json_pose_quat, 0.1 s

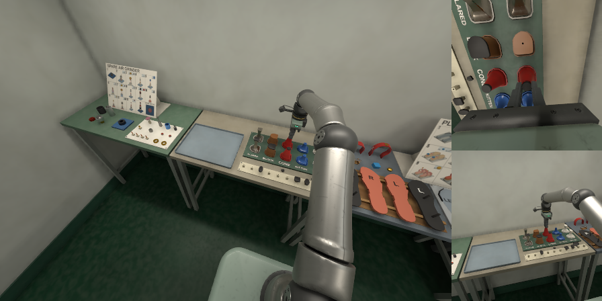R 744 52 93, 0 0 -100, 100 -1 0, 19. Base. Camera 6 176 706, 63 22 -75, 33 -94 0
{"arm": {"position": [0.744, 0.052, 0.093], "rotation": [0.002, 0.711, 0.703, -0.001], "gripper": 0.019}, "base": [0.000, 0.000, 0.000]}

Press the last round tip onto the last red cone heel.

{"arm": {"position": [0.744, 0.052, 0.086], "rotation": [0.001, 0.711, 0.703, -0.001], "gripper": 0.000}}
